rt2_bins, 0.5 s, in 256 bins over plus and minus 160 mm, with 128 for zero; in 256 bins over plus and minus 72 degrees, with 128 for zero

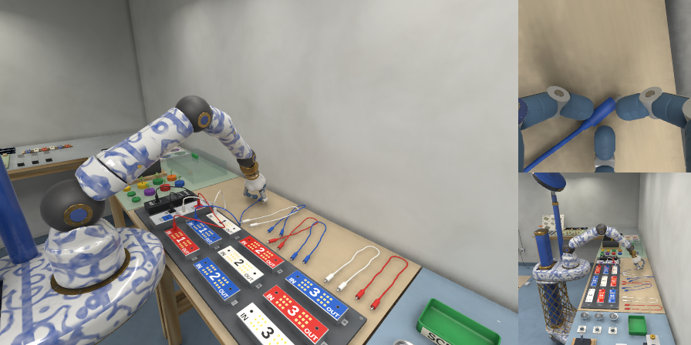R 715 135 15, 45 16 -88, 68 -70 22, 22, tips 0 -19 133, 16 9 133, -16 10 133. Base. Camera 42 -607 538, 62 69 -37, 75 -66 1

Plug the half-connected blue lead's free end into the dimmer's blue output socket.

0 128 128 119 128 128 128 215 128 128 128 128 128 128 128 128 128 128 128 128
